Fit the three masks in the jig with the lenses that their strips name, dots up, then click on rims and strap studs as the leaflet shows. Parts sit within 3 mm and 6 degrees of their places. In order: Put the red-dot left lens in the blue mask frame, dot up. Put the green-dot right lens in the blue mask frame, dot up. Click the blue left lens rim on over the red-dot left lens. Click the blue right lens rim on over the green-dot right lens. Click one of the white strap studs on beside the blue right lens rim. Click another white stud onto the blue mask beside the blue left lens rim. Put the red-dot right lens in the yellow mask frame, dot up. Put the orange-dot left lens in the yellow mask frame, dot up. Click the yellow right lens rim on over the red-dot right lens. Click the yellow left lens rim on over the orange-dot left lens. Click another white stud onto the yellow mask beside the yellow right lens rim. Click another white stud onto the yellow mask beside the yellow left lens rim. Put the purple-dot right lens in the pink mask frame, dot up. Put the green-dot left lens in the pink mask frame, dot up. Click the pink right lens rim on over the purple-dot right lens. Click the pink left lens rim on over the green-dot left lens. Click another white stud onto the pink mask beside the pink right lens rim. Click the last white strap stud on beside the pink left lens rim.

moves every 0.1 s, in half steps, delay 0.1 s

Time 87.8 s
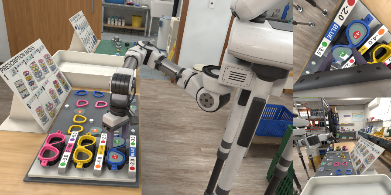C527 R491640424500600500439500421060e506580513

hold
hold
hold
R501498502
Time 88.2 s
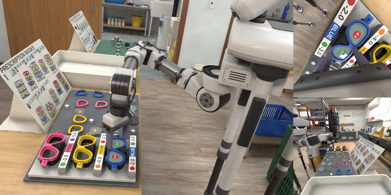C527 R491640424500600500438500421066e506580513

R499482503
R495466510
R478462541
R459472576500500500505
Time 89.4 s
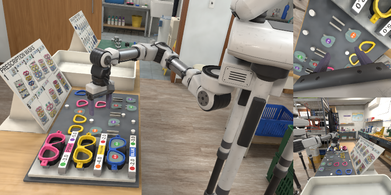C527 R465635469501600500435500424077e526585534

R437514617501506502500
R437514617
R436514615503506501500
R436516615502506499500
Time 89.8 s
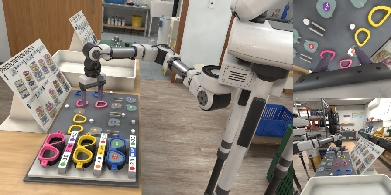C527 R451638496501600499432500427077e530588537

R436514613
R436516613500502500500
R435516612501502502500
R438518608
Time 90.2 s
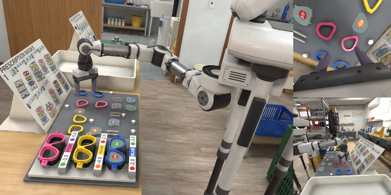C527 R439641516501600499431500428077e527590536

R448522588503502501500
R463526564
R480524533
R491516512
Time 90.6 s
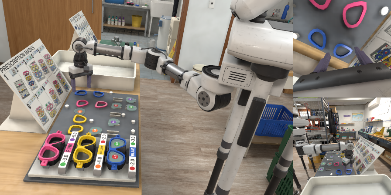C527 R430645533501600500430500429077e520593531

hold
hold
R499500498
hold
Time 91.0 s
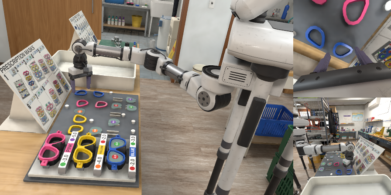C527 R429646533500600500430500429077e519594530

hold
R495498498
R492500496
R493508498
R498520501
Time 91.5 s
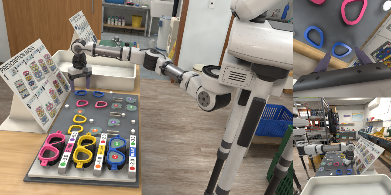C527 R428646533500600500430500429077e518594529

R501520502
R500514500500500500483
hold
R500502500
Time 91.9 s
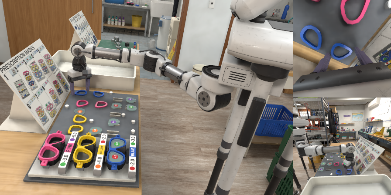C527 R428650533500600500430500429077e518595529

hold
hold
hold
R500496500
R502478495
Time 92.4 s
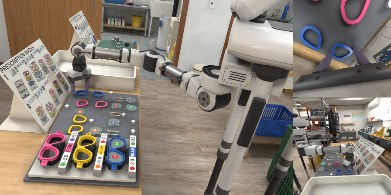C527 R428650533500600500430500429068e518595529

R509456482
R525450449501506502500
R541460416501512502500
R554474392500522500500
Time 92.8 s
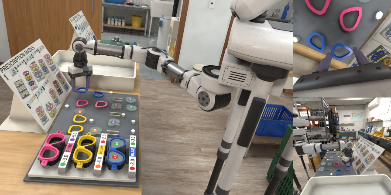C527 R432642526499600501428500431068e521592531

R557480385497532499500
R558484380497544499500e522492514
R558486380498554501500e511494507
R558488380498558501500
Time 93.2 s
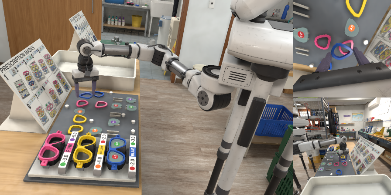C527 R443638503499600501413500451068e527589536

R558488380497558499500
R558486380499560498500
R557486378500560500500
R557486378498560501500
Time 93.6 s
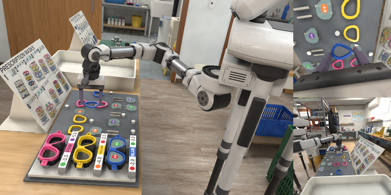C527 R457636477499600501400499495068e526584534

R558486380498558501500
R558486380497558499500
R558488380497558499500
R558492380498560501500
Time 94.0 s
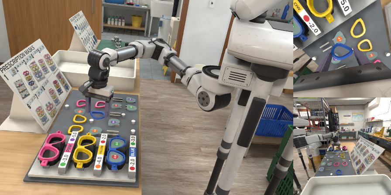C527 R467633456500600500405500530068e522579529

R558496380500558500500
R558498380500550500500
R558500380497540499500e445488428
R558500382498530501500e440508426
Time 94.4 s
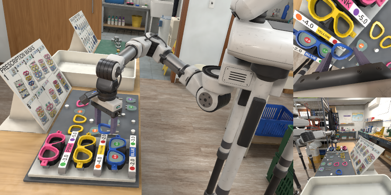C527 R479633432500600501423499563068e513572517

R556502387498520501500e444508420
R547508405500510500500
R534514429
R518516462
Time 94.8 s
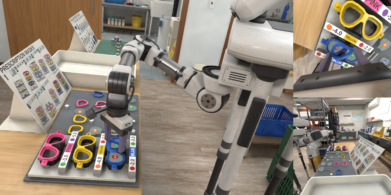C527 R490634411500600501431499572068e502572501

R506514487
hold
hold
hold
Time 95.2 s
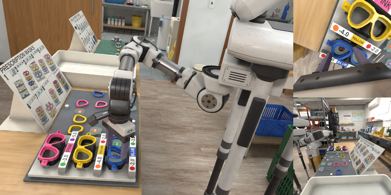C527 R491636408500600500431499572068e500572497

R497510499
R497518499497500499500
R498522501
R498518501
R498518501
